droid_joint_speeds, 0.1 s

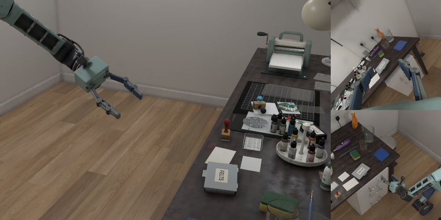R joints -12 27 -30 109 -61 66 -28, 414 -343 227, -23 -88 -41, -83 40 -40, 86. Torso joints 223. Camera -649 -816 721, 87 29 -40, 33 -94 4

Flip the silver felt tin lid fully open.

[0.47, 0.12, -0.03, -0.25, 0.27, -0.54, 0.07, 0.49, 0.000]
